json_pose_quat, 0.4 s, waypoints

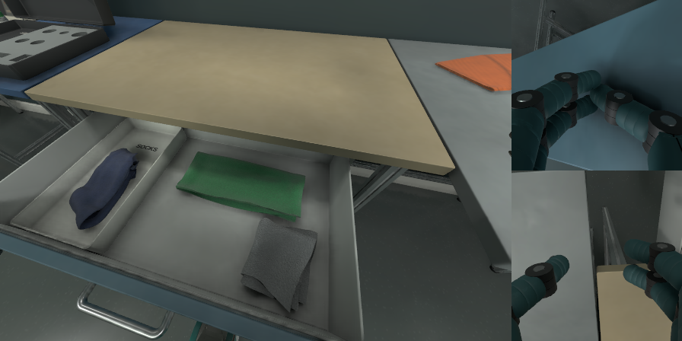R 356 -249 248, 0 0 -100, 0 100 0, 44, tips 0 -31 145, 12 30 147, -12 30 146. L 122 473 66, 61 -48 -62, 62 78 0, 0, tips 0 3 144, 12 -5 146, -12 -6 146. Base. Head 15 54. Camera 179 19 372, 57 15 -81, 26 -97 0
{"right": {"position": [0.356, -0.249, 0.248], "rotation": [0.002, -0.001, 1.000, -0.001], "gripper": 0.044, "thumb": [0.000, -0.031, 0.145], "index": [0.012, 0.030, 0.147], "middle": [-0.012, 0.030, 0.146]}, "left": {"position": [0.122, 0.473, 0.066], "rotation": [0.410, 0.298, 0.850, -0.141], "gripper": 0.000, "thumb": [0.000, 0.003, 0.144], "index": [0.012, -0.005, 0.146], "middle": [-0.012, -0.006, 0.146]}, "base": [0.000, 0.000, 0.000], "head": [0.261, 0.941]}

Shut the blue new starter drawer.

{"left": {"position": [0.204, 0.473, 0.066], "rotation": [0.413, 0.297, 0.850, -0.140], "thumb": [0.000, 0.000, 0.143], "index": [0.012, -0.002, 0.145], "middle": [-0.012, -0.002, 0.145]}, "head": [0.261, 0.940]}
